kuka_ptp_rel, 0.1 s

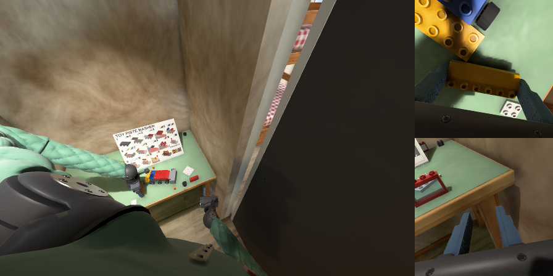R joints 2 12 -64 92 -60 -35 79, 504 210 -8, 82 47 -33, 48 -88 -5, 35. L joints 17 88 -80 113 50 -37 7, 312 610 26, 0 0 -100, -62 -78 0, 95. Torso joints 901. Base. Head 25 45. Camera 130 43 913, 64 30 -71, 42 -91 0

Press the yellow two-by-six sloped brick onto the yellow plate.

L: PTP_REL {A1 0.29, A2 0.81, A3 0.51, A4 0.84, A5 1.38, A6 -0.59, A7 6.42}
L: GRIP(84.8)
